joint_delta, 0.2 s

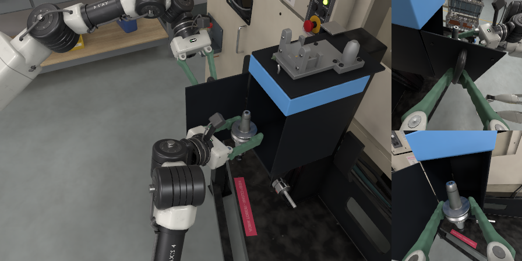R joints 97 12 -29 94 -76 -62 -80, 771 -74 1392, 90 29 -32, 31 -95 0, 59. L joints 142 13 -110 39 -51 70 -113, 732 65 1418, 5 -80 -60, -100 -7 1, 15. Torso joints 504. Camera 434 -558 2048, 25 61 -75, 92 -38 0

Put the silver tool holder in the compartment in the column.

R502500500498502500499491 L498497500495501494503485
